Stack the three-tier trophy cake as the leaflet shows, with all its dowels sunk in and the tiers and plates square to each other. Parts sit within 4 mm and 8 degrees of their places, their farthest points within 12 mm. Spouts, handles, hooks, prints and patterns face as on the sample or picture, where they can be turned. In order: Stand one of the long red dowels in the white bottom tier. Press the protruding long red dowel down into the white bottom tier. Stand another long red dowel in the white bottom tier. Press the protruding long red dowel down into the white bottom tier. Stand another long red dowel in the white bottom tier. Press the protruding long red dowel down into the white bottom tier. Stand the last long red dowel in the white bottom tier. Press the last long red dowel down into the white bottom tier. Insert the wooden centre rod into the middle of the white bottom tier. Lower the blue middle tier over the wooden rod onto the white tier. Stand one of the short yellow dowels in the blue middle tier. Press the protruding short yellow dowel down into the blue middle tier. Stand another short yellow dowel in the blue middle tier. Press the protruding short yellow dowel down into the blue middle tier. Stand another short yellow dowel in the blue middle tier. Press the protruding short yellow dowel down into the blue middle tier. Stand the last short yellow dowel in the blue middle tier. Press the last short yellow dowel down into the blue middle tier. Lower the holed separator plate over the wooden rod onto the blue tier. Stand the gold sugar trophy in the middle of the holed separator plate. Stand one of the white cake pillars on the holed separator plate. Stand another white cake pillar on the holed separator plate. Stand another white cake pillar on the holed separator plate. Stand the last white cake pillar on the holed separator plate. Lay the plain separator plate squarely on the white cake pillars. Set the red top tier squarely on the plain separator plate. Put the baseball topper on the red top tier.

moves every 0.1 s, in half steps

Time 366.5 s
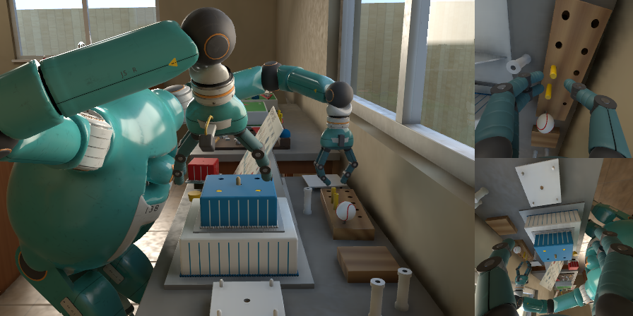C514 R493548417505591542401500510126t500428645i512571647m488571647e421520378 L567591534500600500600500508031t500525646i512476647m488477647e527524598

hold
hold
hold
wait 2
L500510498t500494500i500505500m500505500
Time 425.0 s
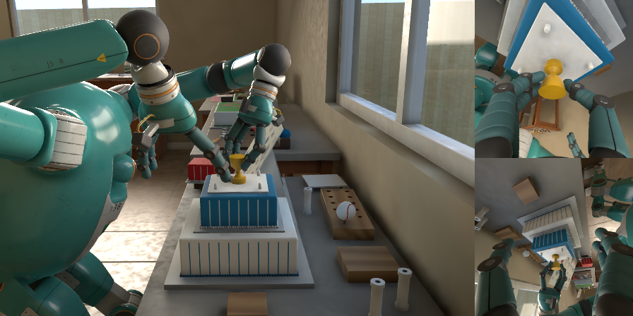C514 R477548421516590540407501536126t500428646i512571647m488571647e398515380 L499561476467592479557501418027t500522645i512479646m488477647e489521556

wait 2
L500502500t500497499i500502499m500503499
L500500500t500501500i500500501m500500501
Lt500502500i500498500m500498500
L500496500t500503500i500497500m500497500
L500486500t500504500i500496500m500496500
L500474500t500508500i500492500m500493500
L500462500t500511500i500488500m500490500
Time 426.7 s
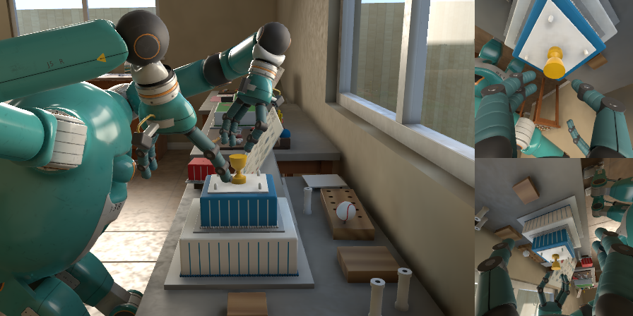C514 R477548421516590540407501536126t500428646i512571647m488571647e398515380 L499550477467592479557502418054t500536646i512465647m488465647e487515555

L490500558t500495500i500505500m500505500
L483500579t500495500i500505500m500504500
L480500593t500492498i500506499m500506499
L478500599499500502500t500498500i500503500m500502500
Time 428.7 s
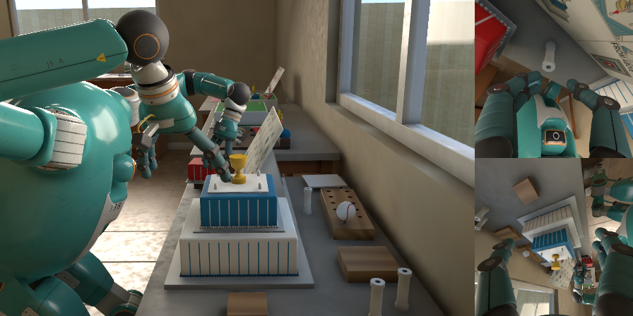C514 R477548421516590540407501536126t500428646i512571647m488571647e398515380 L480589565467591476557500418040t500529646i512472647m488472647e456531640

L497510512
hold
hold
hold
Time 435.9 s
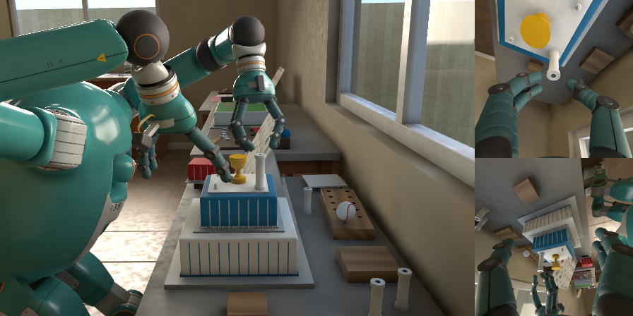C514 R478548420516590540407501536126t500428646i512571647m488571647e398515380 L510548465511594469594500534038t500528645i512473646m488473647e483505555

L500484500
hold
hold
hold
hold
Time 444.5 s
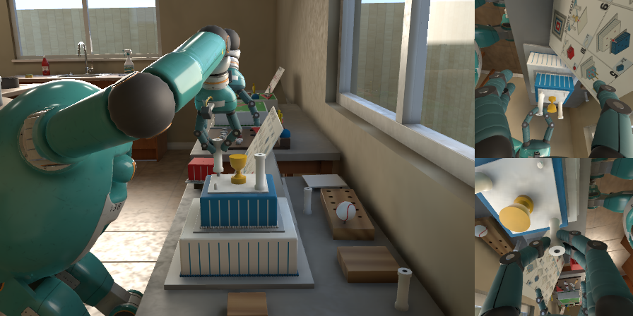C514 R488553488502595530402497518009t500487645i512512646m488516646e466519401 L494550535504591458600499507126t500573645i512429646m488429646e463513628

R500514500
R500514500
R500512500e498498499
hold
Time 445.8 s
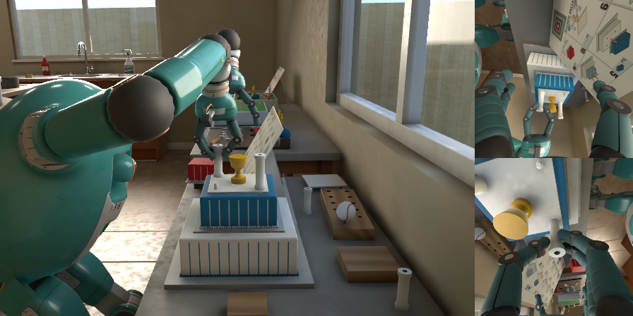C514 R488557488502595530402497518014t500485645i512514646m488518646e465520401 L494550535503591458600499507126t500573645i512429646m488429646e463513628

R500458500t500487500i500513500m500512500
R500450500t500488500i500513500
R500458500t500490500m500506500
R500472500
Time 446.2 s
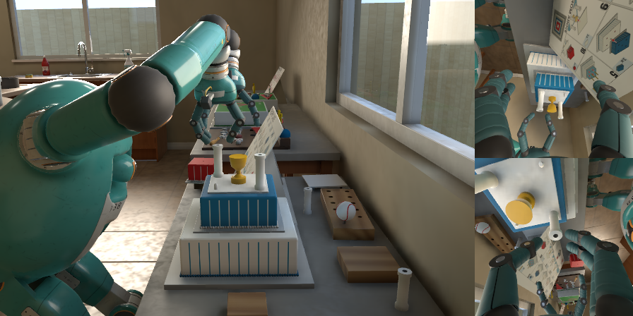C514 R488547488502595530402497517037t500473645i512526646m488528646e466517402 L494550535504591458600499507126t500573645i512429646m488429646e463513628

R500486500
R500494500
hold
hold
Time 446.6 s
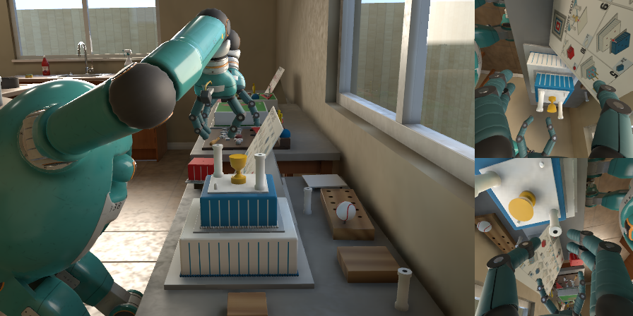C514 R488545488502595530402497518040t500471645i512528646m488528646e466516403 L494550535504591458600499507126t500573645i512429646m488429646e463513628

R513498490500504500500
R528492479500508500500
R550486462503514499500e484494487
R566482447503520499500
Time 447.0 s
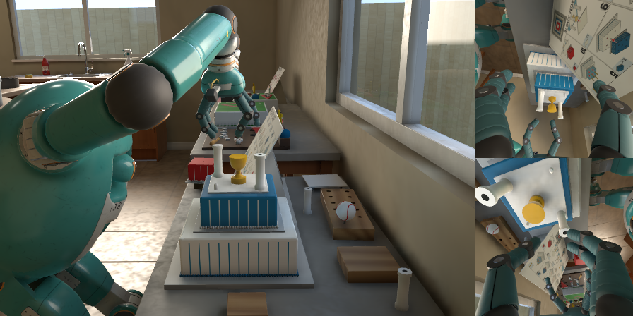C514 R494544483504595531403497523040t500471645i512528646m488528646e464516401 L494550535504591458600499507126t500573645i512429646m488429646e463513628

R576482438503526499500
R582488434501528498500
R586494431501528496500
R586504431501526496500
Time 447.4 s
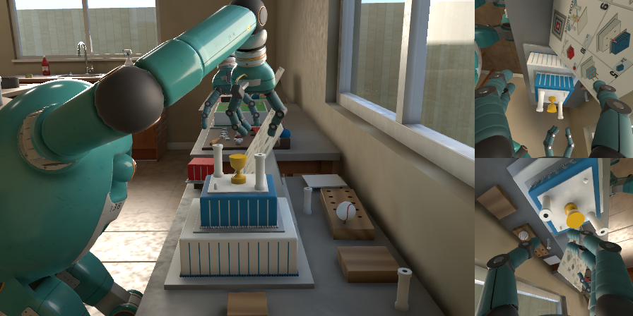C514 R512541469511594531409497542040t500471645i512528646m488528646e462517399 L494550535504591458600499507126t500573645i512429646m488429646e463513628

R582520434501528496500
R579536437501528496500e495512491
R573552441502528494500
R570560444502528494500
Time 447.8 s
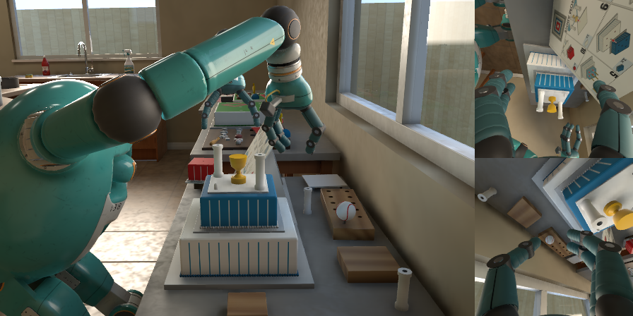C514 R530548455520593530420498560040t500471645i512528646m488528646e461520397 L494550535504591458600499507126t500573645i512429646m488429646e463513628

R567566445501526496500
R566566447501526496500
R566566447500528496500
R568566448500528496500
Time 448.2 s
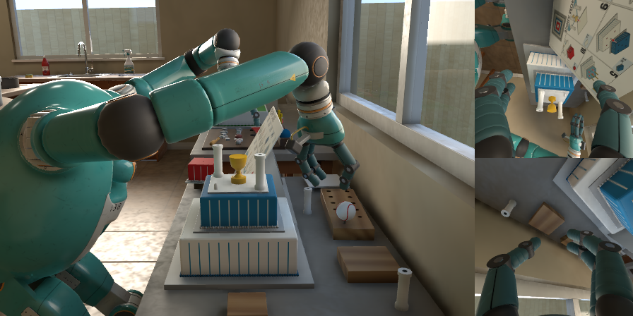C514 R545562443527593526434499575040t500471645i512528646m488528646e463527397 L494550535504591458600499507126t500573645i512429646m488429646e463513628

R569566446502526494500
R567566445502526494500e519526512
R567566445500526496500e524524520
R566564449500526496500e528524526
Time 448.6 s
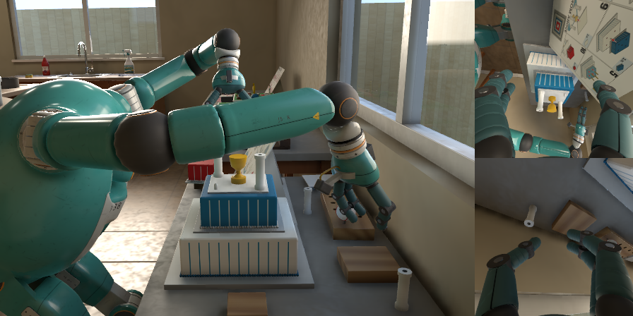C514 R560577430535592521450499587040t500471645i512528646m488528646e468533400 L494550535504591458600499507126t500573645i512429646m488429646e463512628

R559558455501524496500e527526528
R550550460501520496500e527528528
R537536472499514497500
R524520484499510497500
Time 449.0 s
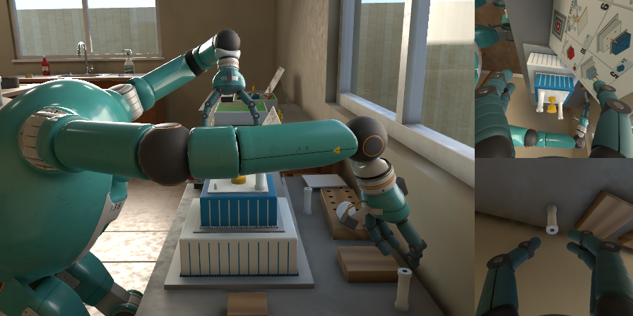C514 R571588422539591516463499593040t500471645i512528646m488528646e474538406 L494550535503591458600499507126t500573645i512429646m488429646e463513628

R511506494
hold
R500500500
hold
R500502500t500504500i500496500m500496500
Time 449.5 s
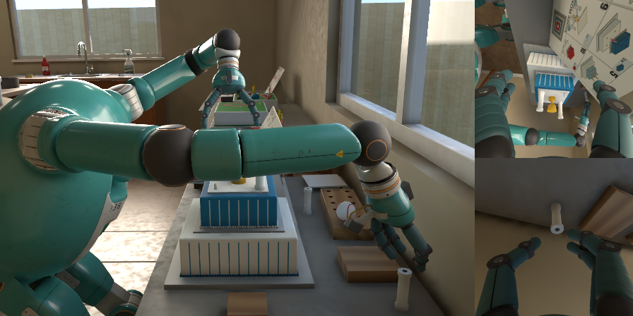C514 R573589421540590515465500594040t500471645i512528646m488528646e475539407 L494550535504591458600499507126t500573645i512429646m488429646e463513628

R499510502m500495500
R500518504t500505500i500496500
R502526505t500504500i500496500m500495500
R500532504t500504500i500496500m500495500
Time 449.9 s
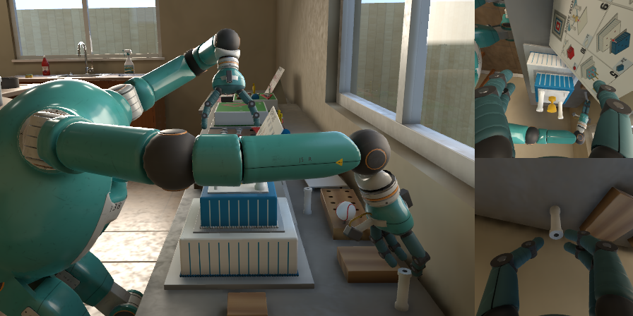C514 R573593421540590515465500594030t500476645i512523646m488523646e475541407 L494550535504591458600499507126t500573645i512429646m488429646e463513628

R500534504t500504500i500496500
R499532502t500504500i500496500m500495500
R500524500t500504500i500496500m500495500
R501518498t500504500i500496500
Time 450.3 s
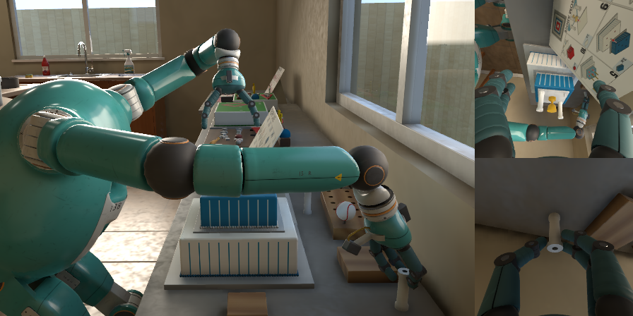C514 R573600422540590515465500594020t500481645i512519646m488517646e475544407 L494550535504591458600499507126t500573645i512429646m488429646e463513628

R500510500t500504500i500496500m500495500
Rt500504500i500496500m500495500
Rt500504500i500496500m500495500
Rt500504500i500496500m500495500
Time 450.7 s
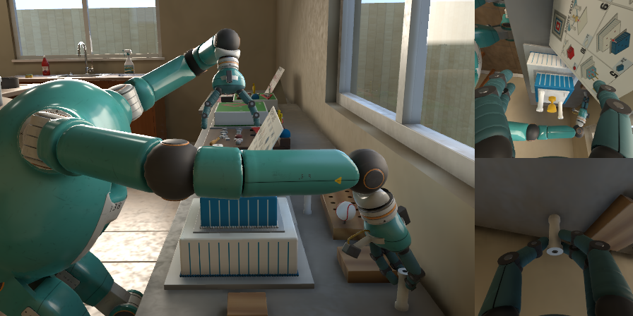C514 R573601422540590515465500594012t500485645i512514646m488513647e475545407 L494550535504591458600499507126t500573645i512429646m488429646e463513628

Rt500499500i500496500m500500499
Ri500496500m500500499
Rt500503499i500499500m500497499
R501498498t500508498i500498499m500494499
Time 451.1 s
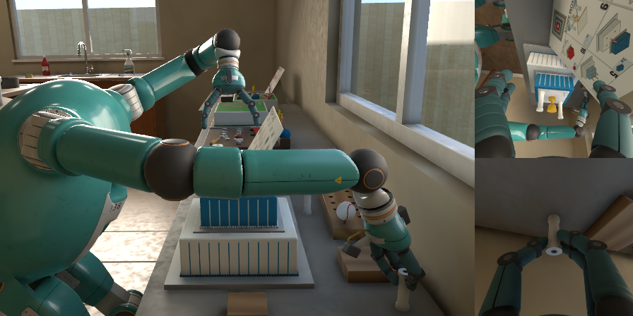C514 R573600422540590515465500594011t500484646i512513647m488512646e475545407 L494550535504591458600499507126t500573645i512429646m488429646e463513628

R501484498t500507498i500500499m500496499
R499466502i500498499m500495499
R489442506500498500500t500505498i500497498m500495498
R476424512500494500500i500496498
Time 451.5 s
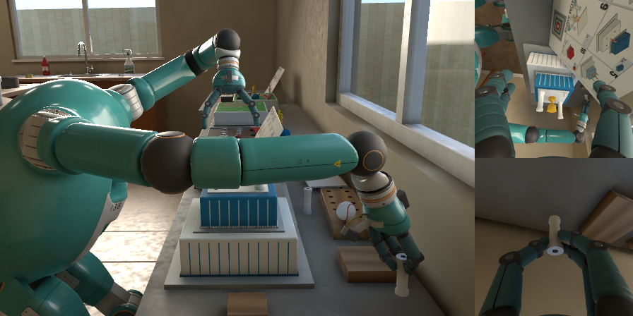C514 R572591423540590515464500593009t500486645i512513646m488512647e474541406 L494550535503591458600499507126t500573645i512429646m488429646e463513628

R456418523499486502500e470452468
R437426533499480504500m500495498
R427432538499478504500t500506498
R424436539499478504500t500507497i500496499m500494498
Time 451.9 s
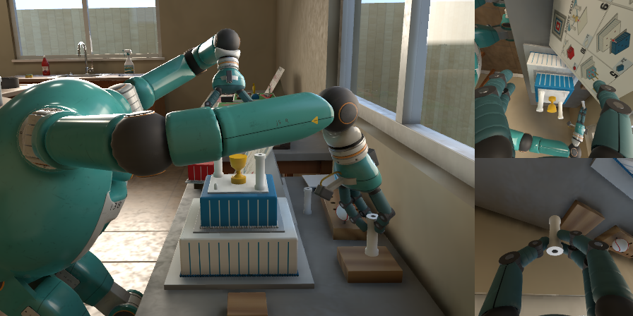C514 R558575430536591519451501587009t500486645i512513646m488512646e466532398 L494550535503591458600499507126t500573645i512429646m488429646e463512628

R424436541499478504500
R424434541499478504500
R424434541499476504500m500493498
R424434539500476504500
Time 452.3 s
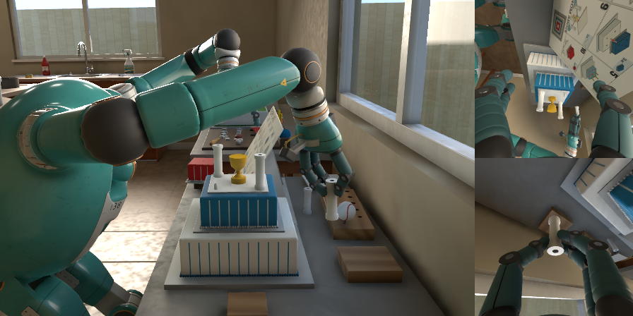C514 R541561439531592523437501578009t500486645i512513646m488512647e458526393 L494550535503591458600499507126t500573645i512429646m488429646e463512628

R425434541500478504500e472470489
R424438541499478504500
R420444543499476504500
R416454544499476504500
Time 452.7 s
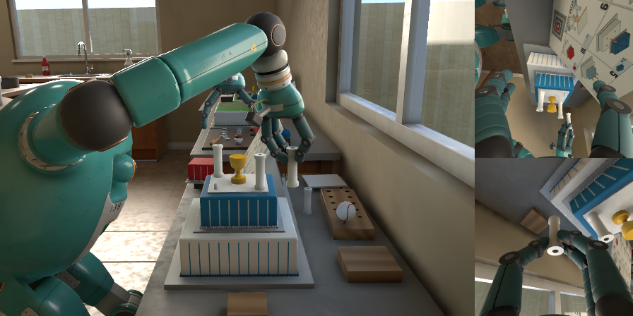C514 R523548448525593527425501566009t500486645i512513646m488512647e453521390 L494550535504591458600499507126t500573645i512429646m488429646e463513628

R412474547499478504500
R407490549499478502500
R406504551499476502500e471490486
R410514548499478504500
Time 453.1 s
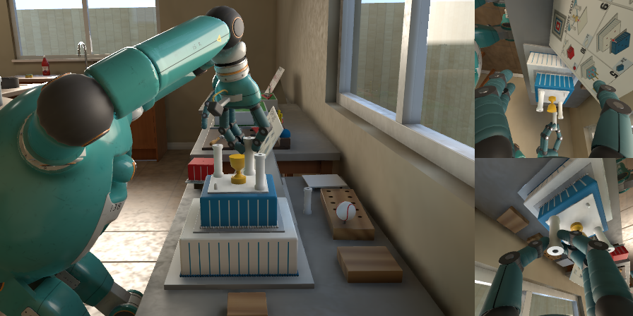C514 R503546458519594529415501552009t500486645i512513646m488512647e447518388 L494550535504591458600499507126t500573645i512429646m488429646e463513628

R418518543499480504500
R433518533499484504500
R454514525499488502500
R472510517499492502500
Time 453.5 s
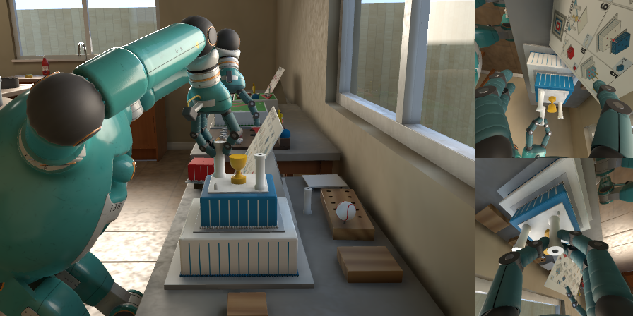C514 R489550465515594529410501543009t500486645i512513646m488512647e445518386 L494550535504591458600499507126t500573645i512429646m488429646e463513628

R486504507
hold
hold
hold
Rt500506498m500492497
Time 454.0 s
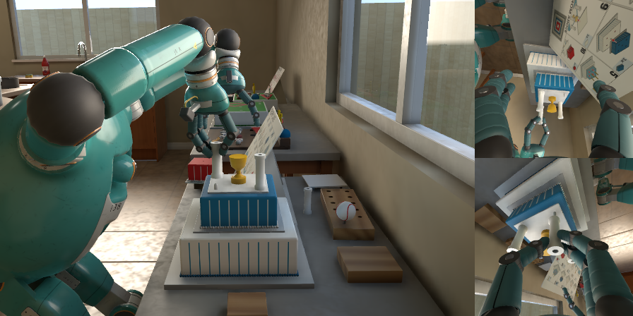C514 R488550466514595529409500542009t500486645i512513646m488512647e445518386 L494550535504591458600499507126t500573645i512429646m488429646e463513628

hold
R499504497503500499500
R497508497504500500500
R497508497504500500500
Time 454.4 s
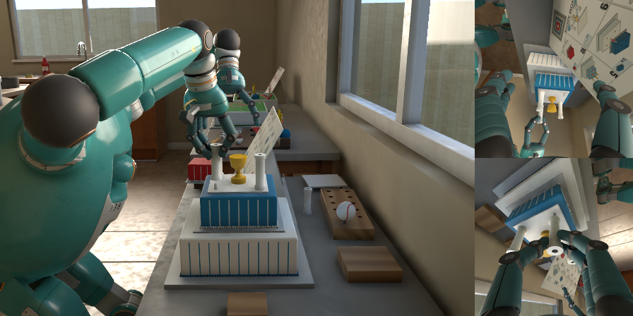C514 R488551465514594531409500542009t500486645i512513646m488511647e443518386 L494550535504591458600499507126t500573645i512429646m488429646e463513628

R497508497
R498508499503500499500
R500508500
R500510500
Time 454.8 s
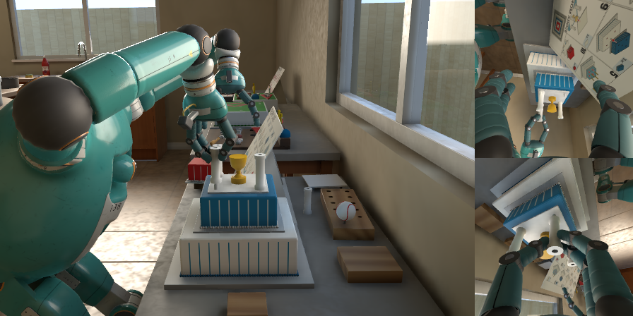C514 R488553465515593533409500542009t500486645i512513646m488511647e441519385 L494550535504591458600499507126t500573645i512429646m488429646e463513628

R500512500
R500512500
R500514500
R498514499
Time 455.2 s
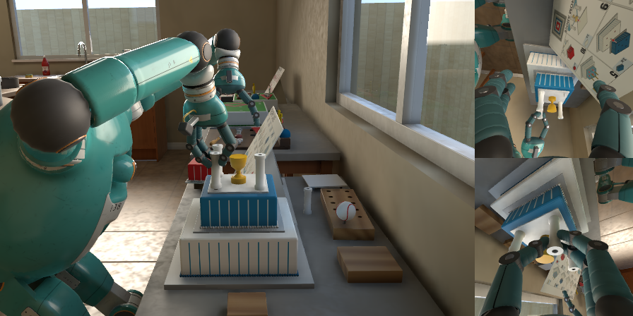C514 R488556465515593533409500542009t500486645i512513646m488511647e441519384 L494550535504591458600499507126t500573645i512429646m488429646e463513628

R498512499
R500506500
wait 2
R500504500t500503499i500498499m500496498
R500506500t500499500i500499500m500499500
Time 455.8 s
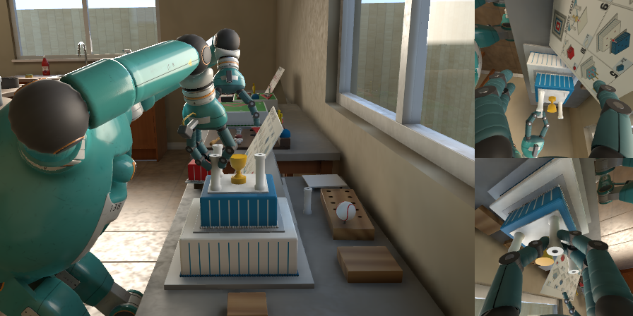C514 R488557465515593533409500542009t500486645i512513646m488511647e440520384 L494550535504591458600499507126t500573645i512429646m488429646e463513628

R500508500t500498500i500502500m500502500
Rt500497500i500503500m500503500
R502492501t500497500i500505500m500504500
R502474501t500493500i500509500m500511500
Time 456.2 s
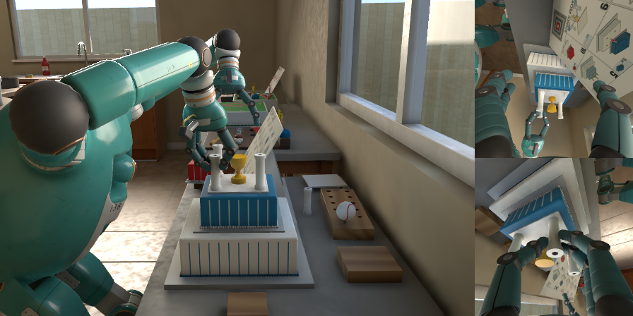C514 R488557465515593533409500542014t500483645i512515646m488514647e440520384 L494550535504591458600499507126t500573645i512429646m488429646e463513628

R500456500t500488500i500513500m500515500
R500448500
R500456500e508488507
R500470500m500503500e504488506
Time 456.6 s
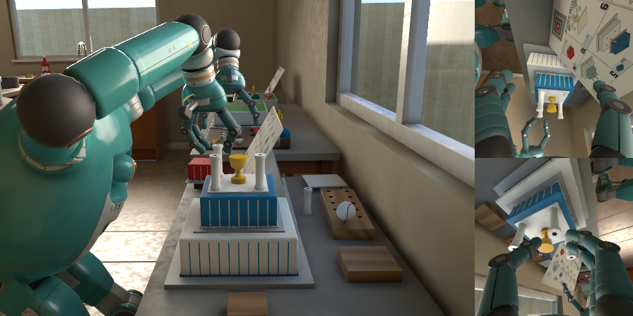C514 R488547465515593533409500542038t500472646i512527646m488528647e442518385 L494550535504591458600499507126t500573645i512429646m488429646e463513628

R499484502
hold
R500500500
hold
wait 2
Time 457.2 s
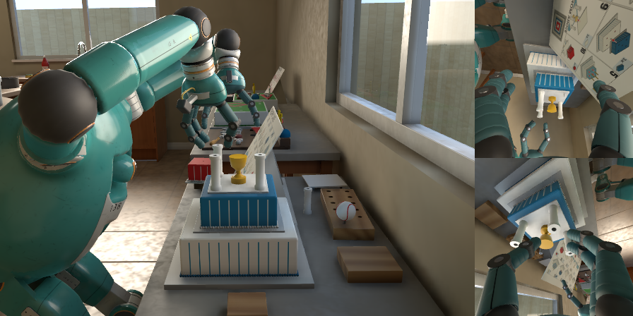C514 R487545465515593533409500542040t500471645i512528646m488528647e443517386 L494550535504591458600499507126t500573645i512429646m488429646e463513628

L500486500
L500472500
L500456500500502500500
L500450500
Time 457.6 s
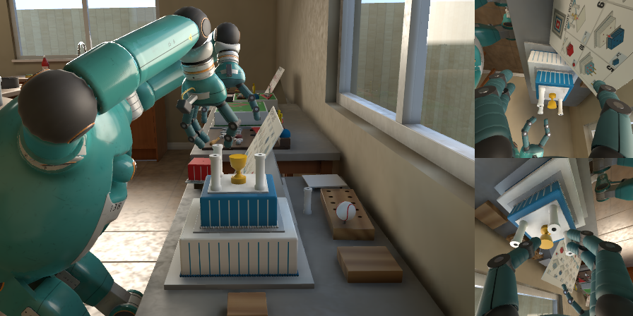C514 R487545465515593533409500542040t500471645i512528646m488528647e442517386 L494544536503591458600499506126t500573645i512429646m488429646e463511627

L500456500
L500472500
L500486500
hold
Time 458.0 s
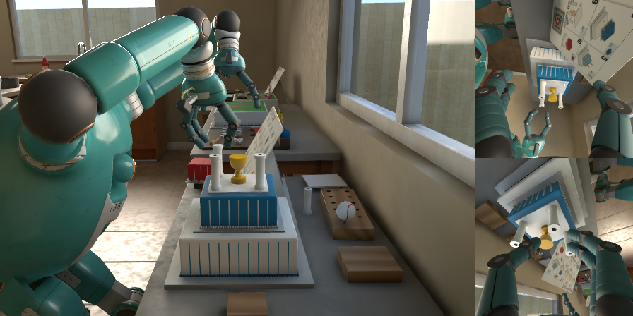C514 R487545465515593533409500542040t500471645i512528646m488528647e442517386 L494537536503591458600499506126t500573645i512429646m488429646e464509626

hold
L500500500
B501500499
B502503493
B504509481
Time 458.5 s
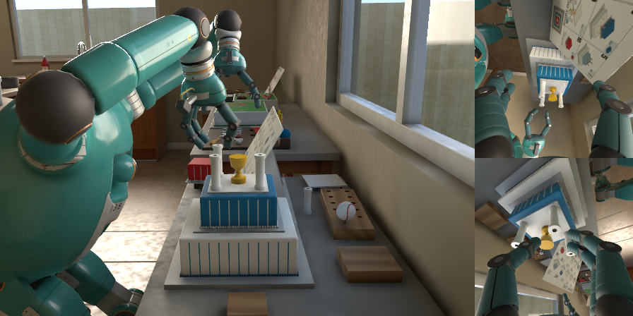C514 R487545464515593533410500543040t500471645i512528646m488528647e442517386 L495537534503591458600499505126t500573645i512429646m488429646e465509625

B507516466
B511522454
B513526443
B515529435
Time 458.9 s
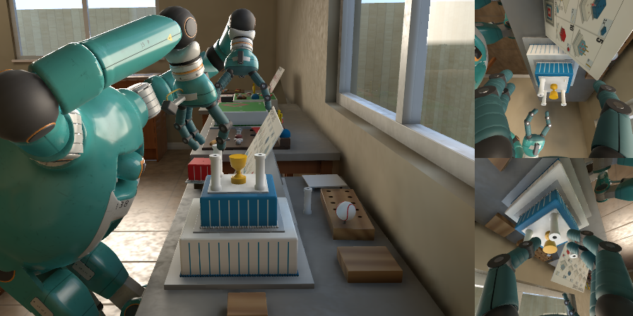C514 R484545460520593530417500556040t500471645i512528646m488528647e429517388 L502537528496591458599499489126t500573645i512429646m488429646e484509623

B517532430
B518533428
B518533427
B517532430
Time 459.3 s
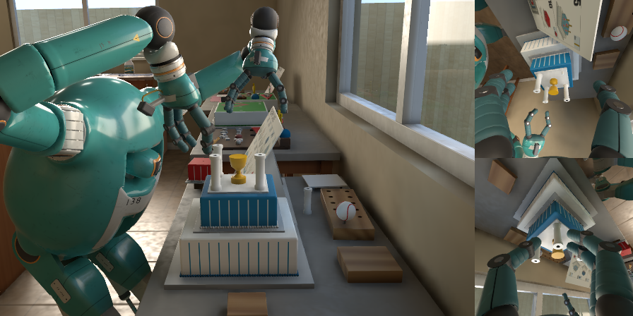C514 R478545454526593525432500573040t500471645i512528646m488528647e409517396 L511537516487591460595499468126t500573645i512429646m488429646e513509613

B515529436
B513525444
B510521454
B507515467
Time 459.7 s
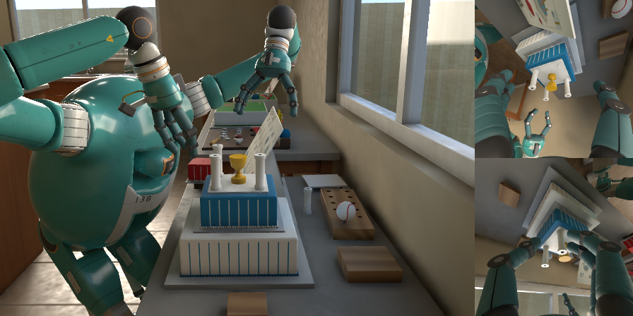C514 R474545450530593520444500583040t500471645i512528646m488528647e394517405 L516537507481591462588499453126t500573645i512429646m488429646e535509600

B504509480
hold
hold
hold
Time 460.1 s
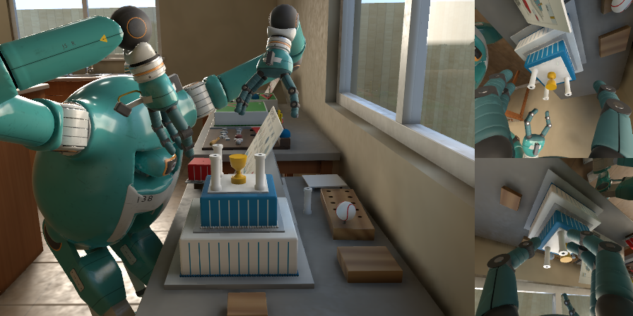C514 R472545449530593520446500584040t500471645i512528646m488528647e392517407 L516537505480591463587499451126t500573645i512429646m488429646e539509597

hold
hold
L515500503502500500500t500493500i500507500m500506500
L532500508504500497500t500487500i500513500m500513500
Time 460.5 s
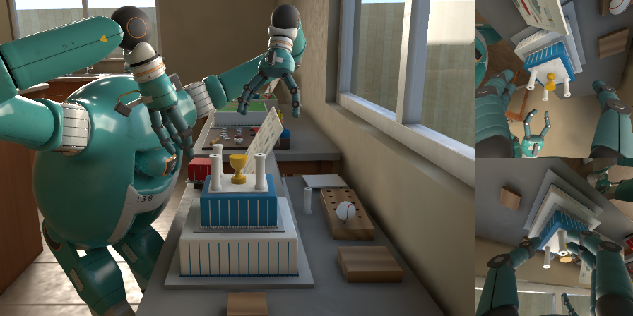C514 R472545449530593520446500584040t500471645i512528646m488528647e392517407 L518537506480591464587499451119t500569645i512433647m488432647e539509598

L558500515507498497500t500488500i500512500m500512500
L577500522509498496500t500491500i500512500m500512500
L592500525511498494500t500494500i500512500m500512500
L599500528511498492500t500495500i500512500m500512500
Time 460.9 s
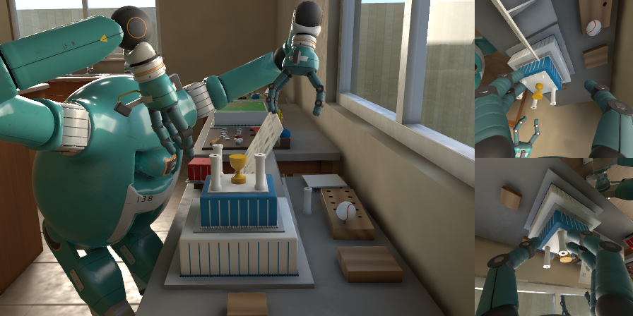C514 R472545450530593520446500584040t500471645i512528646m488528647e392517407 L536537511484594470588499452092t500557646i512448647m488448647e540511598

L597502536513498493500t500495500i500512500m500512500
L584508547513498493500t500493500i500512500m500512500
L554538549513498491500t500492500i500512500m500512500e496506523
L525572546515498491500t500491500i500512500m500512500
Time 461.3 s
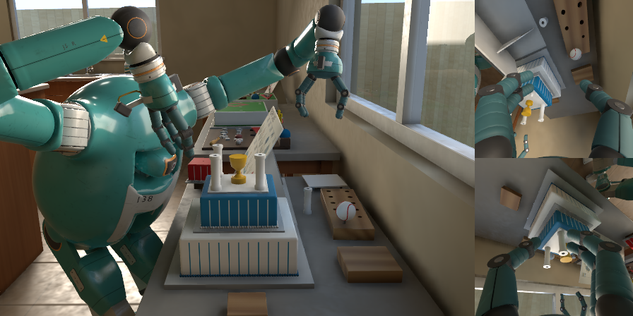C514 R472545450530593520446500584040t500471645i512528646m488528647e392517407 L552543520490597479589500454070t500549646i512462647m488462647e540512600

L503592538515496491500t500491500i500511500m500512500
L496598531513496493500t500491500i500505500m500505500
L492602530513498493500t500491500i500505500m500505500
L492600530513498493500t500488500
